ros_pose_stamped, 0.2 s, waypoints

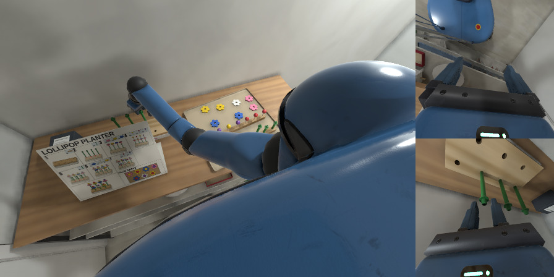R 731 -66 175, 40 14 -90, -35 94 0, 30. L 137 215 74, 0 0 -100, 0 100 0, 94. Base. Camera 84 -38 824, 41 -29 -87, -58 -82 0
right_pose: {position: {x: 0.7306, y: -0.0656, z: 0.1754}, orientation: {x: -0.172, y: 0.961, z: 0.037, w: 0.215}}
right_gripper: {position: 0.0298}
left_pose: {position: {x: 0.1373, y: 0.2150, z: 0.0736}, orientation: {x: -0.001, y: -1.000, z: 0.001, w: 0.001}}
left_gripper: {position: 0.0940}
base: {forward: 0.0000, left: 0.0000, turn_left: 0.000}

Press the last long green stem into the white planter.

right_pose: {position: {x: 0.7306, y: -0.0660, z: 0.1843}, orientation: {x: -0.172, y: 0.961, z: 0.036, w: 0.215}}
left_pose: {position: {x: 0.1375, y: 0.2150, z: 0.0737}, orientation: {x: -0.001, y: -1.000, z: 0.001, w: 0.001}}
base: {forward: 0.0000, left: 0.0001, turn_left: 0.000}
